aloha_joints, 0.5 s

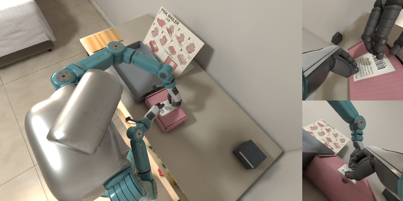R joints 20 16 -63 130 -45 -69 59, 429 9 909, 64 22 -74, 74 9 67, 25, tips 16 26 124, 21 66 126, 4 66 125. L joints 88 23 -87 84 92 -51 -21, 531 -4 891, 1 -1 -100, -22 98 -1, 4, tips 18 -38 123, 21 -57 125, 4 -58 124. Torso joints 262. Base. Camera 112 -237 1767, 33 32 -89, 81 -58 9
[1.532, 0.401, -1.520, 1.463, 1.605, -0.897, -0.372, 0.04, 0.018, -0.038, 0.123, 0.021, -0.057, 0.125, 0.004, -0.058, 0.124, 0.341, 0.276, -1.095, 2.268, -0.786, -1.208, 1.031, 0.26, 0.016, 0.026, 0.124, 0.021, 0.066, 0.126, 0.004, 0.066, 0.125, 0.262, 0.000, 0.000, 0.000]

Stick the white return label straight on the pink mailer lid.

[1.526, 0.391, -1.522, 1.450, 1.611, -0.908, -0.397, 0.11, 0.015, -0.035, 0.124, 0.021, -0.060, 0.126, 0.004, -0.060, 0.125, 0.345, 0.356, -1.044, 2.347, -0.693, -1.219, 0.991, 0.43, 0.015, 0.016, 0.124, 0.021, 0.077, 0.126, 0.004, 0.077, 0.126, 0.262, 0.000, 0.000, 0.000]
